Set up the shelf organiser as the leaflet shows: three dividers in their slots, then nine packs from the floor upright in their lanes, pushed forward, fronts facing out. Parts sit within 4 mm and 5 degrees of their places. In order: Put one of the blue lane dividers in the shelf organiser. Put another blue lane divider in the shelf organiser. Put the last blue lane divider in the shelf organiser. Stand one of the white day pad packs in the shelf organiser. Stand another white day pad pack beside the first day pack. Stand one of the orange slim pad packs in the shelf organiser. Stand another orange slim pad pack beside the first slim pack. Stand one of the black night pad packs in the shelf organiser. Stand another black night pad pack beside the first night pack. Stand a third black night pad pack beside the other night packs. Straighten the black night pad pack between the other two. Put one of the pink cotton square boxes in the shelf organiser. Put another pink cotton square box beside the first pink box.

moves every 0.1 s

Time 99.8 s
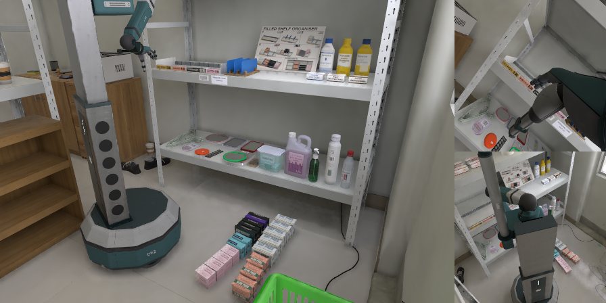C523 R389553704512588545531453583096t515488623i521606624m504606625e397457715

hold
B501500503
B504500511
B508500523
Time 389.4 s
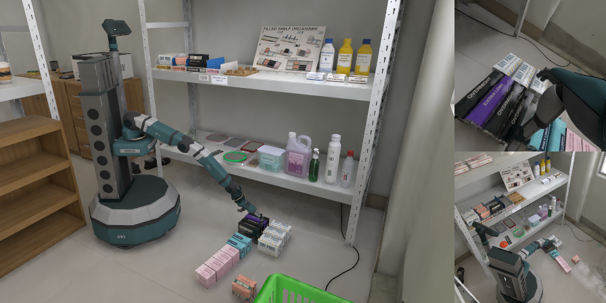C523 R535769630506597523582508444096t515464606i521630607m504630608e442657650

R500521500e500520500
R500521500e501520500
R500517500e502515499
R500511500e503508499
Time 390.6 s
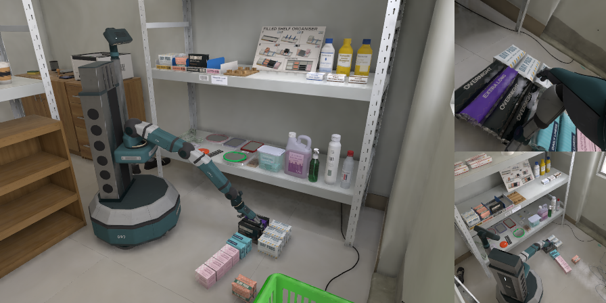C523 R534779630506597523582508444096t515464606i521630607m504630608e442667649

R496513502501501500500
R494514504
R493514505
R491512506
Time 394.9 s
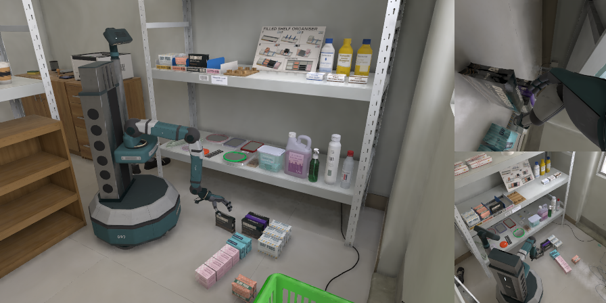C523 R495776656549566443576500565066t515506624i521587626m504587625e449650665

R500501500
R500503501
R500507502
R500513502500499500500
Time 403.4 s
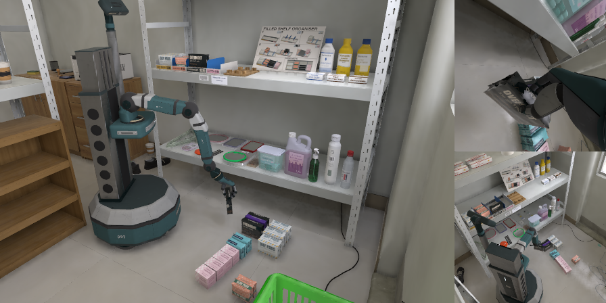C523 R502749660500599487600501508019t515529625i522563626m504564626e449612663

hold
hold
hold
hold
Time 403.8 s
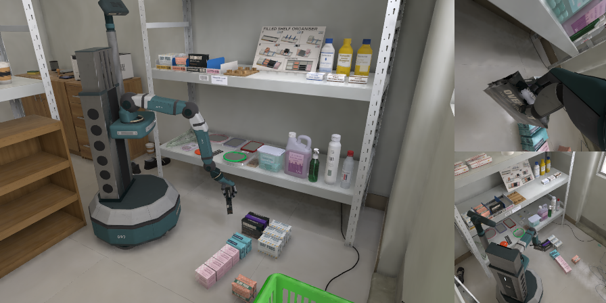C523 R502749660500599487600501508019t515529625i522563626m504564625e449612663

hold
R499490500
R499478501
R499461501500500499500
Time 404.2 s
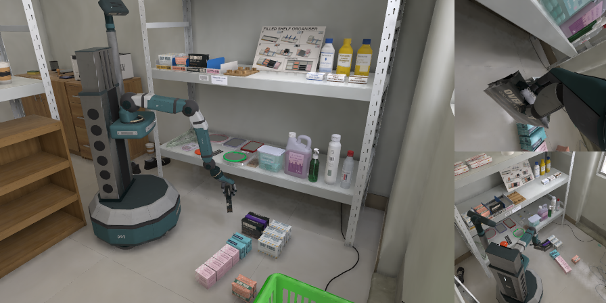C523 R501745660501599487600500508019t515529625i522563626m504564625e449607664

R497447500500500498500
R494436500499500498500
R491431501499500497500
R489429502499500496500
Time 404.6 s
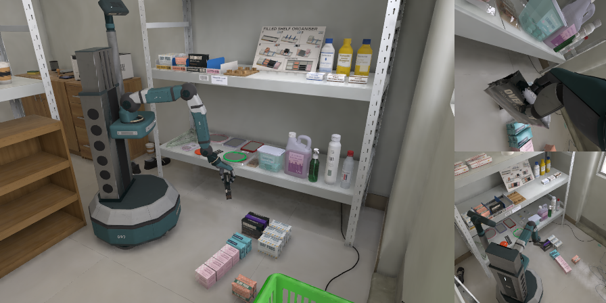C523 R499719661505599486600496508019t515529625i522563626m504564625e447582664

R488429502499500496500
R489429502499499496500
R490428503499499495500
R491428504499499494500
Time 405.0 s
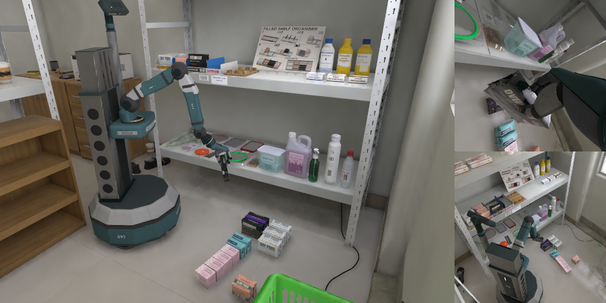C523 R495689662512598485599489509019t515529625i522563626m504564625e436555665

R493428504499499495500
R495429504499499496500
R496428505499499497500
R496429506499498498500
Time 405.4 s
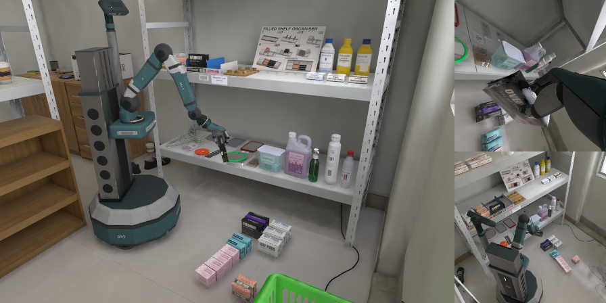C523 R492659664520597484598482511019t515529625i522563626m504564625e415533668

R497428506
R498428506500498500500
R499428506
R499427506499498500500
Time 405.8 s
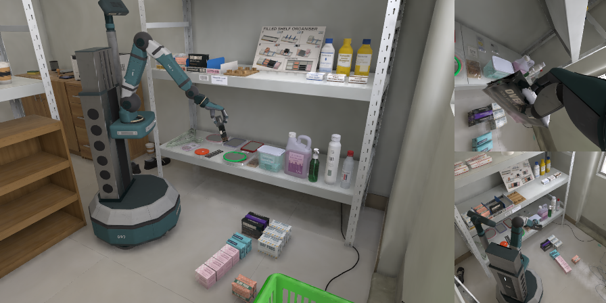C523 R491628666521596484597481514019t515529625i522563626m504564625e390520670

R499427506499498500500
R499428507499498501500
R499428508500498501500
R499429509500498500500
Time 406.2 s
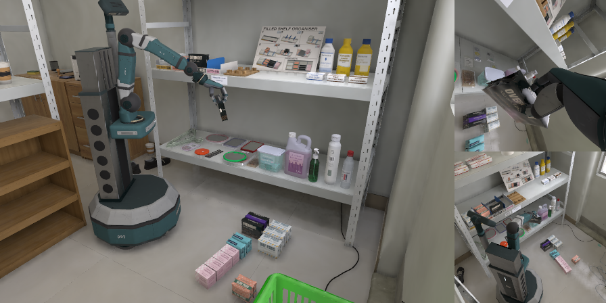C523 R490598669521596484597481517019t515529625i522563626m504564625e371517671

R499429510499497500500
R498430513499496500500
R497430516500496500500
R496432521500495500500
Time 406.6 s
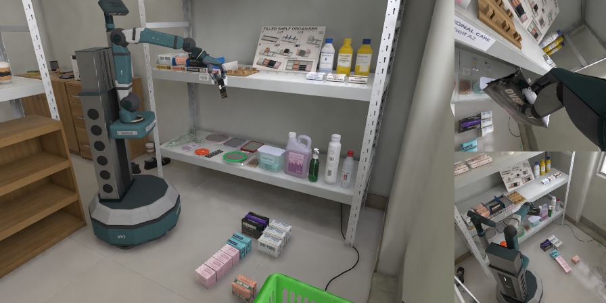C523 R489567674523596484596481522019t515529625i522563626m504564625e362516672

R495434524499494500500
R493437530499492500500
R492440536500491499500
R490447543500490499500
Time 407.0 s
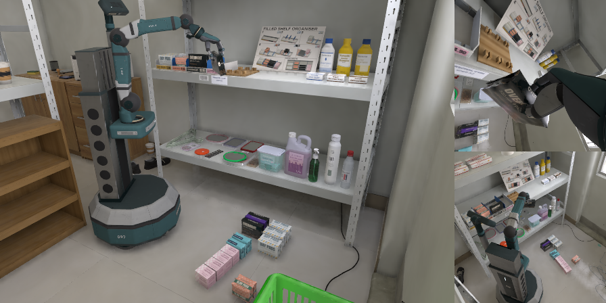C523 R486540686525596485592481533019t515529625i522563626m504564625e363516671

R488455549500488499500
R486463557500486498500
R484472563501485498500
R483481568501484498500
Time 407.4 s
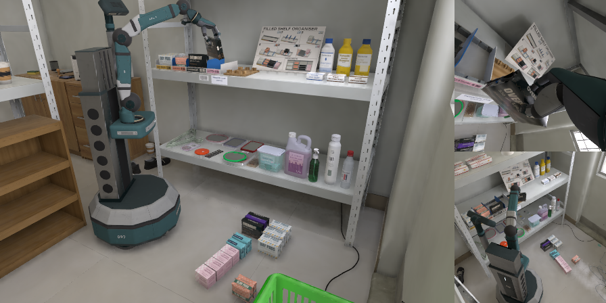C523 R481523709529595490584479551019t515529625i522563626m504564625e366516672

R482488570501483498500
R482494572501483499500
R481498573501484499500
R480501573501484499500
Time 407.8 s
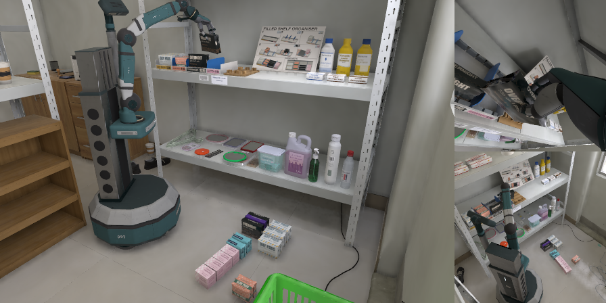C523 R473519737533595498569478569019t515529625i522563626m504564625e371517676

R480503573501485499500
R481504570501486500500
R482504564501488500500
R486503548501491500500
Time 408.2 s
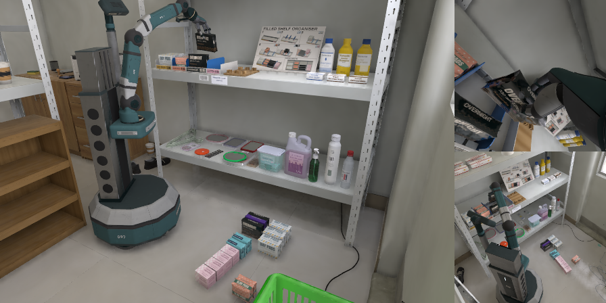C523 R466520765533594505553477581019t515529625i522563626m504564625e378518684

R490502532502495500500
R495501517502497500500
R497501507
hold
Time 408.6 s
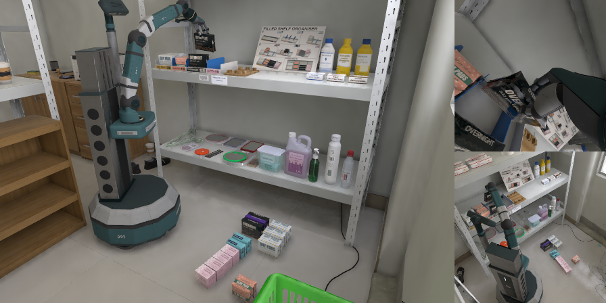C523 R464521773533594507549476584019t515529625i522563626m504564625e380519687

hold
hold
hold
hold
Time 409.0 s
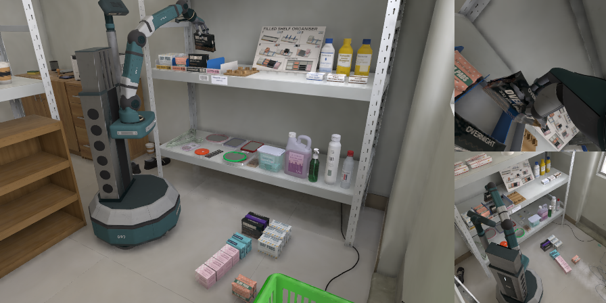C523 R463521773533594508549476584019t515529625i522563626m504564625e380519687

hold
R500500500500500500500
hold
R500503500497499502500
R499507501495499504500
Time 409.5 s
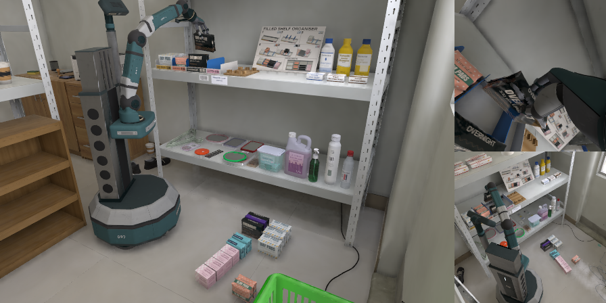C523 R463521773532595506549478584019t515529625i522563626m504564625e381520688

R500512502493499506500
R500515502491499507500
R501515503492499507500
R502513504495499505500
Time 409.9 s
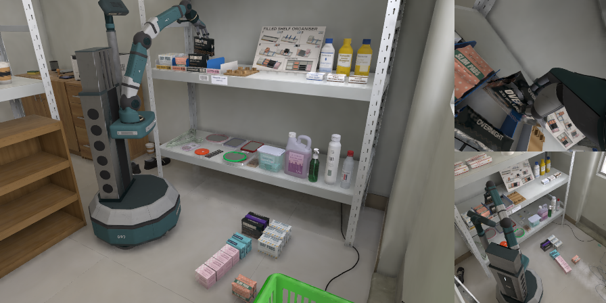C523 R463527774523597496549492587019t515529625i522563626m504564625e386522694

R502509502497500503500
R501506501498500502500
R501503501
hold
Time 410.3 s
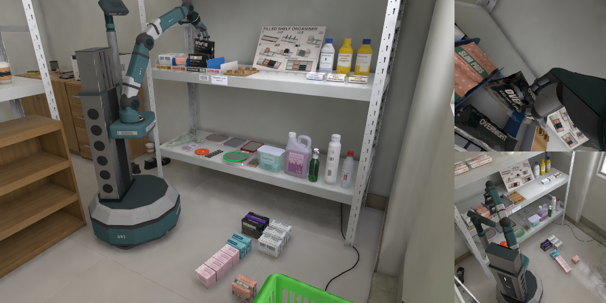C523 R463530775520598493549497587019t515529625i522563626m504564625e388523696

R500500500
hold
hold
hold
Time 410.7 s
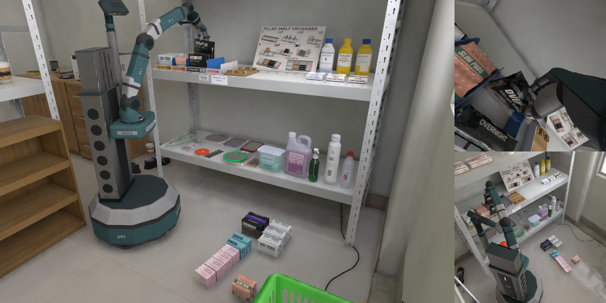C523 R464531775520598493549497587019t515529625i522563626m504564625e388523696

R502499498
R503499497499500501500
R504500497498500501500
R505502498498500501500
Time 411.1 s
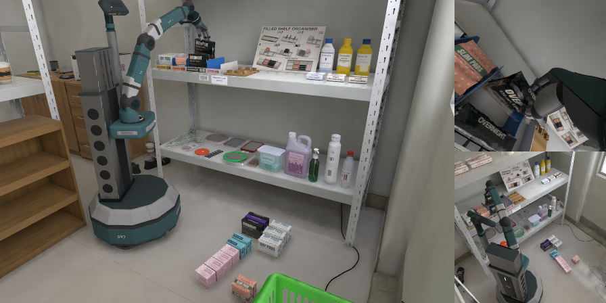C523 R465531774519598491549498587019t515529625i522563626m504564625e390524697

R503505498
R501509499
R500510500499500501500
R500512500
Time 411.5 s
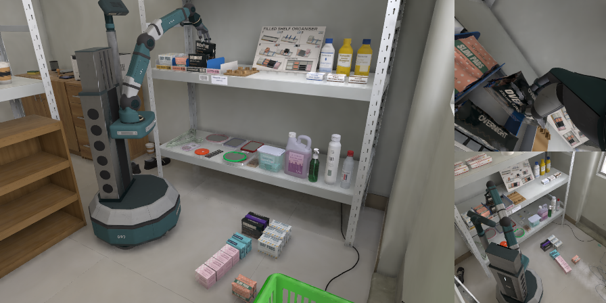C523 R465534774518598490549500587019t515529625i522563626m504564625e390524697

R499515500499500502500
R497515499498500502500
R497517497496500504500
R496518495494500506500
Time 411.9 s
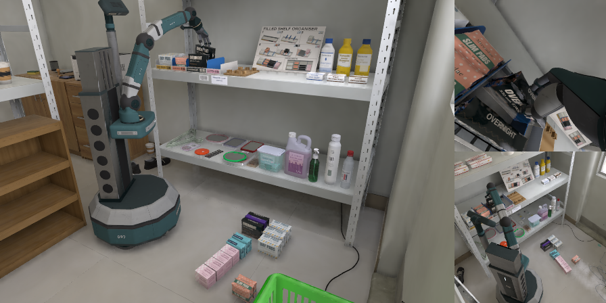C523 R465541773514598486549505587019t515529625i522563626m504564625e389523696

R494515493495500506500
R494512493496500504500
R495509495
R497508498499500501500
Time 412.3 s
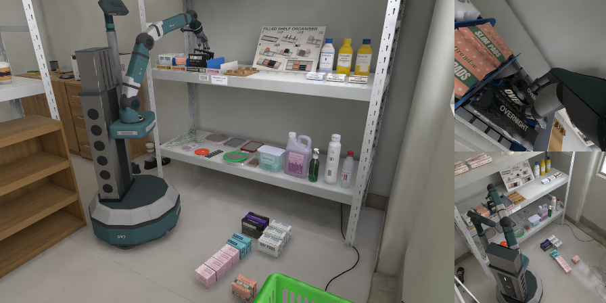C523 R462546770509598480549513586019t515529625i522563626m504564625e388523695

R497508500
R496507501
R497505501
R498504501500499500500
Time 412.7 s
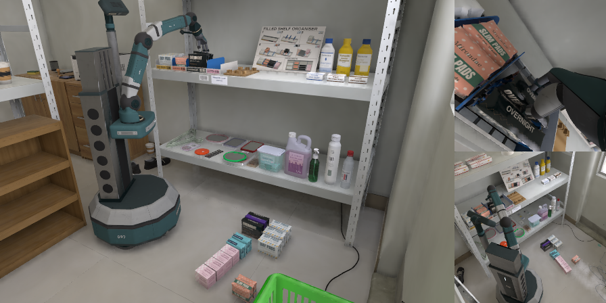C523 R461549770508598480549514586019t515529625i522563626m504563625e387522694

R499501500
R499497500
R500498500
R500502501
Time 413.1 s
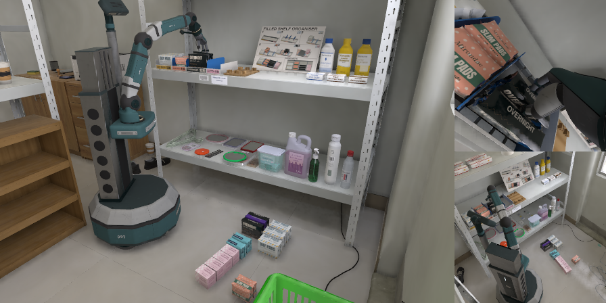C523 R461549770508598480548514587019t515529625i522564626m504563625e387522694

R500503501t500500499i499501499m500502500
R500502501t500495499i499505499m500506500
R501501502t500492499i500508499m500509500
Rt500493500i500508500m500508500
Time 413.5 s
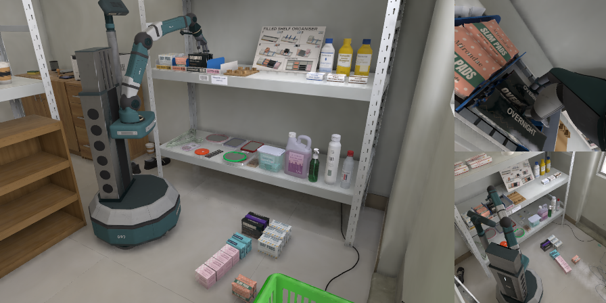C523 R461550771508598480548514587028t515525624i521568625m504568625e387523694

R501500501
R501499501i500502500
hold
R500500500
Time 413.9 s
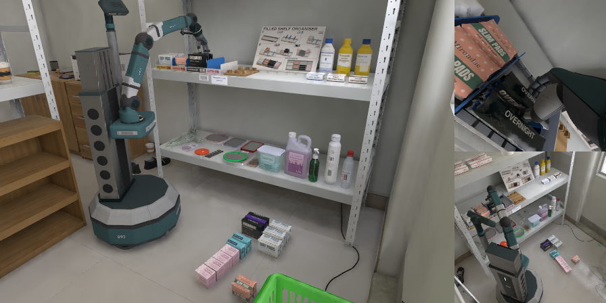C523 R461550772508598480548514587037t515521624i521573625m504573625e387523695

hold
hold
hold
R500497500
R500492501
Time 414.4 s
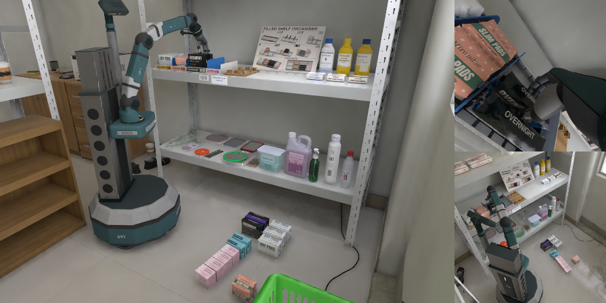C523 R461550772508598480548514587037t515521624i521573625m504573625e387523695

R499485501
R499478502t500494500i500506500m500506500
R499473501i500507500
R500471501
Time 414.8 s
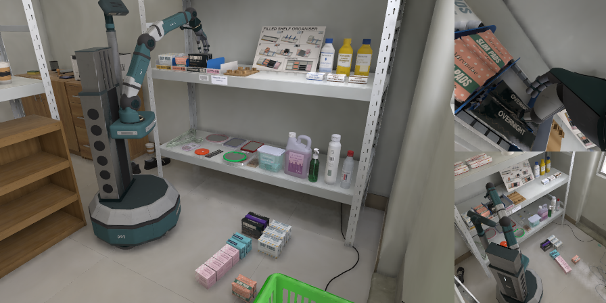C523 R461541772508598480548513587045t515517624i521577625m504577625e390525698

R500476501
R500484500
R500492500
R500497499
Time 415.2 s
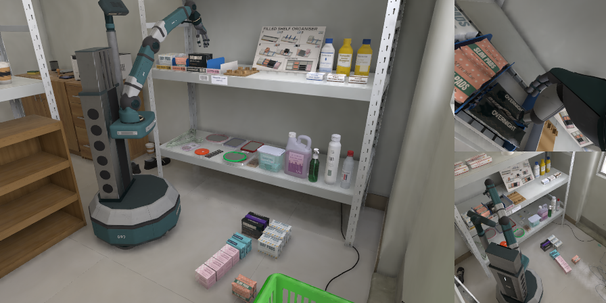C523 R461533772508598480548513587049t515515624i521579625m504579625e395528703

hold
hold
hold
hold
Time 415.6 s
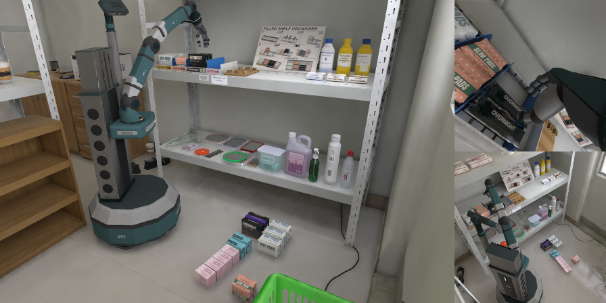C523 R461534772508598480548514587049t515515624i521579625m504579625e395528703

hold
hold
hold
hold
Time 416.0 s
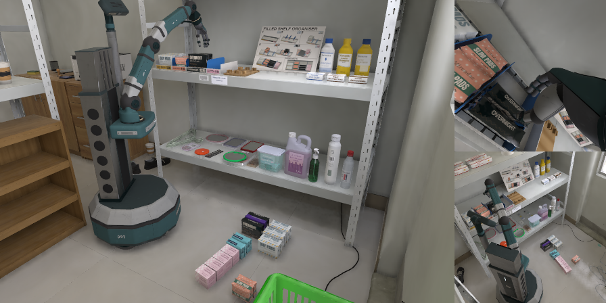C523 R461534772508598480548514587049t515515624i521579625m504579625e395528703

R505500492500501500500t501498500i500501500m500502500
R511500482501504499500t501486500i500513500m500514500
R519499467502508499500t501476500i500525500m500525500
R526498453502512498500t500469495i500534493m500531496
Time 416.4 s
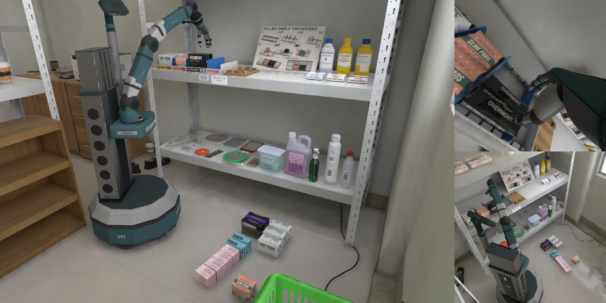C523 R465534765508598481553512584073t515503625i521592626m504591626e393526698

R532499442504515497500t500470490i500534484m500537485
R533499436505517495500t500472483i500523485m500525485
R530499432505518494500t498481486i500513489m500515489
R528500429506518492500t497489490i500509492m500508493
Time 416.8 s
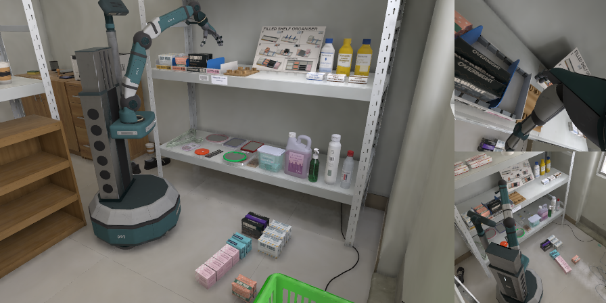C523 R478533740509599486572503569096t515468611i521625611m504626611e387520685

R524499427507519490500t499496496
R519499425507519489500t501498498i500503497m500503498
R514501424507520489500
R511503426507520488500
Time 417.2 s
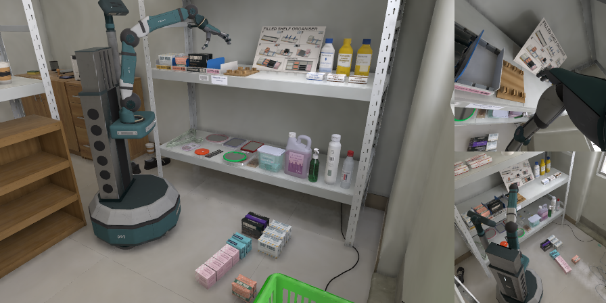C523 R487534711520598492588485545096t514464607i521630607m504631608e373517674

R507511429506520489500
R504523434505518492500
R502538442505517494500
R501550451505515496500
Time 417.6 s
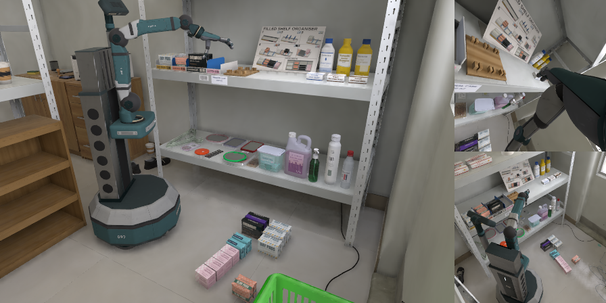C523 R489543685531595495594471518096t515464606i521630607m504631608e360516671

R500560460505513498500
R500566467505512500500
R499569472506511500500
R499570475506510500500
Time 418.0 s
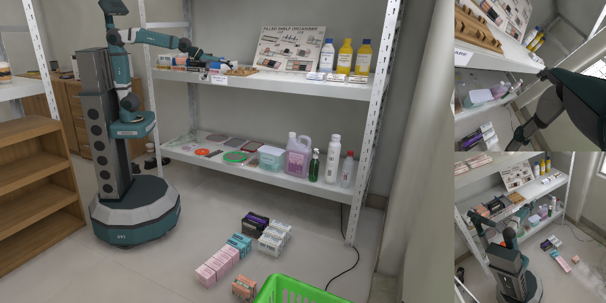C523 R489570671531595498595469499096t515464606i521630607m504631608e358517672

R499570478506509500500
R499571480506509500500
R499571482506509499500
R500571483506509499500
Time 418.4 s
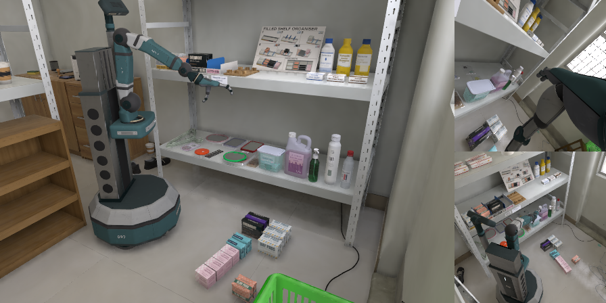C523 R489600663532595502594469483096t515464606i521630607m504630608e368516671

R501571484506508499500
R502571484506508499500
R504571484506508499500
R506570484506508499500
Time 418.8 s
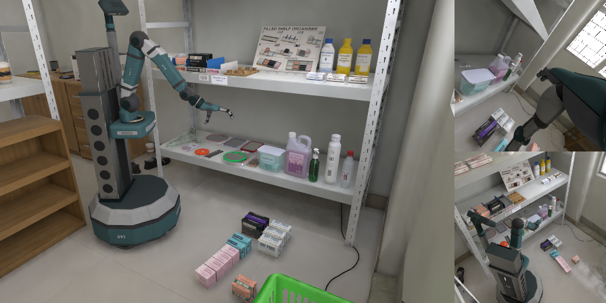C523 R490631657533594507590470469096t515464606i521630607m504630608e392521667

R508571485506507500500
R511570485505507501500
R515569485506506503500
R519568485506506505500
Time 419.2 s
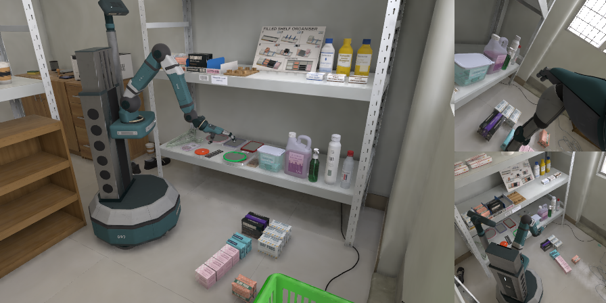C523 R495661652532594512587476457096t515464606i521630607m504630608e420538661

R523566486506506507500
R527565486506505508500
R532564486506505509500
R536562487505504509500
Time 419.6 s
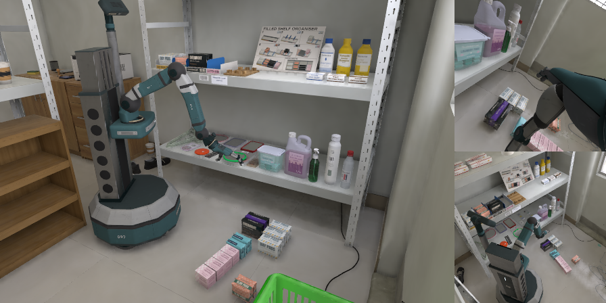C523 R506690647522596519585491449096t515464606i521630607m504630608e437561655

R540559488504503508500
R542557488504503507500
R545556489503503505500
R545554489502502504500
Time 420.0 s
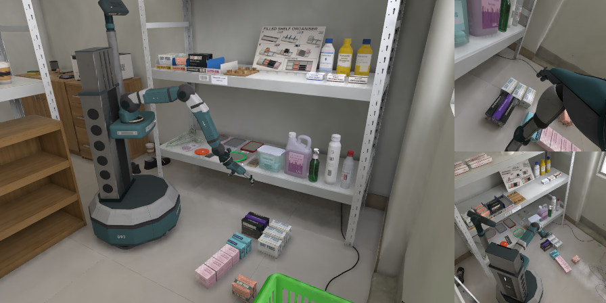C523 R523715643512596525583504445096t515464606i521630607m504630608e447589653

R541547491501501503500
R536540492501501502500
R529531493
R521522494
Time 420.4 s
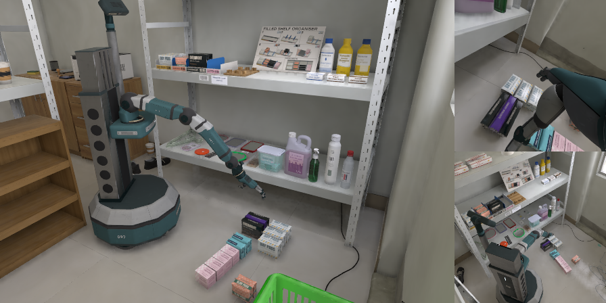C523 R537734640508596527582509444096t515464606i521630607m504630608e446621653

R513511496
hold
R503498500
R502499500
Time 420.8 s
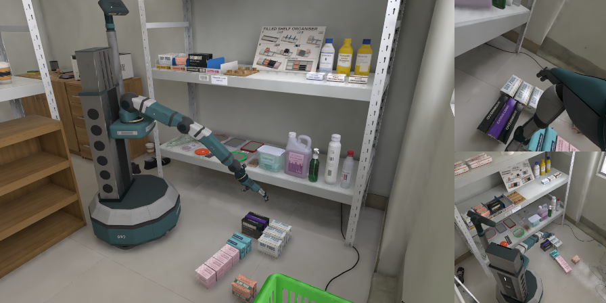C523 R540737639509596526582508444096t515464606i521630607m504630608e443630654

R501500500500500500500
hold
R500499500
hold
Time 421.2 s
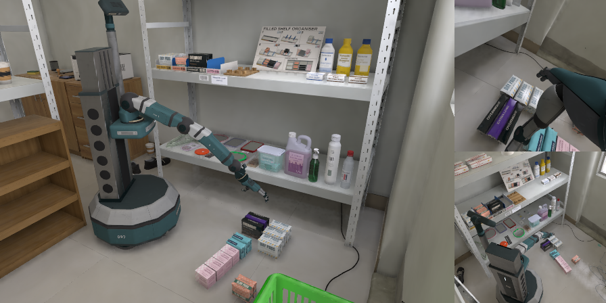C523 R541737639509596526582508444096t515464606i521630607m504630608e443631654

hold
R500502500
R500506500e499507500
R500513500e500512500
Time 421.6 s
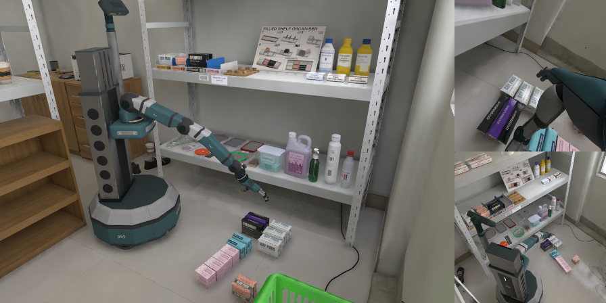C523 R541738639508596526582508444096t515464606i521630607m504630608e442632654

R501518500e501518500
R501523500e499525500
R500527500e496533501
R500525500e496530501
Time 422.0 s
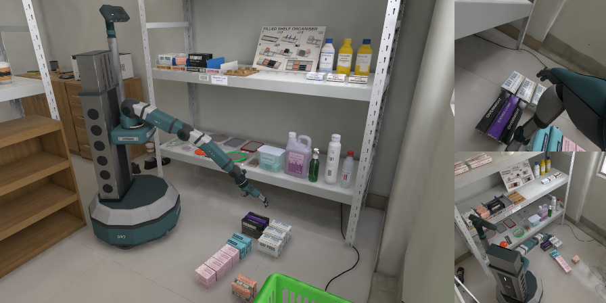C523 R541748639508596526582508444096t515464606i521630607m504630608e442643654

R500522500e498524500
R501520500e500521500
R500521500e501520500
R500521500e500520500
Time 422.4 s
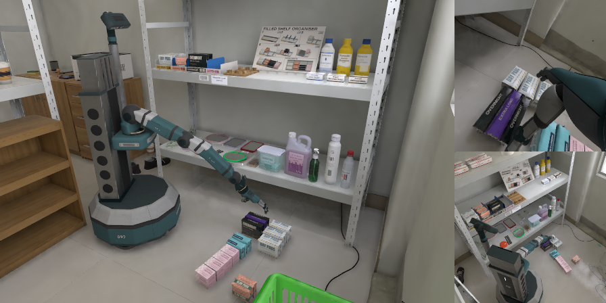C523 R541757639508596526582508444096t515464606i521630607m504630608e441653654

R500521500e500521500
R500521500e500520500
R500520500e500521500
R500519500e500520500
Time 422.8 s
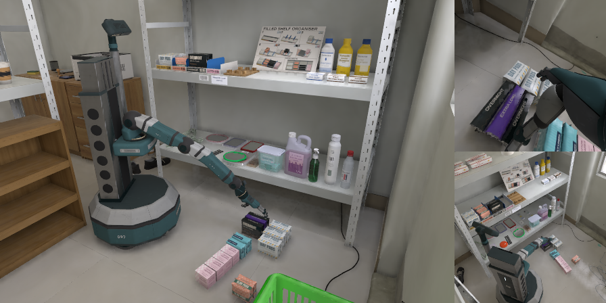C523 R541766639509596526582508444096t515464606i521630607m504630608e441662654

R500519500e500520500
R500519500e500519500
R500519500e501518500
R500516500e504512499
